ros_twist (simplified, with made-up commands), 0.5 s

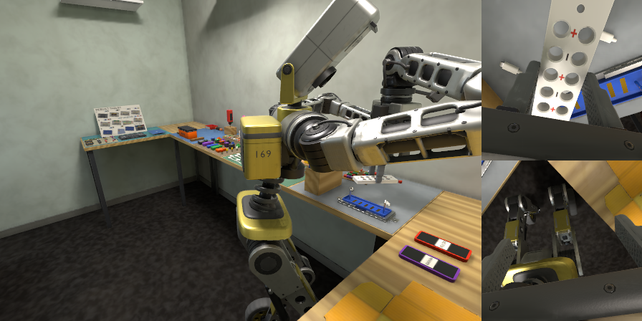R 240 -160 310, 0 0 -100, 0 -100 0, 110. L 423 137 98, 0 0 -100, -9 -100 0, 47. Base. Camera -160 -718 498, 4 94 -33, 100 -6 -4

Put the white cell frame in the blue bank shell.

right_twist: {linear: {x: 0.000, y: 0.000, z: 0.000}, angular: {x: 0.00, y: 0.00, z: 0.00}}
right_gripper: {position: 0.110}
left_twist: {linear: {x: -0.056, y: -0.061, z: 0.005}, angular: {x: -0.01, y: 0.01, z: -0.70}}
left_gripper: {position: 0.037}
cmd_vel: {linear: {x: 0.000, y: 0.000}, angular: {z: 0.000}}
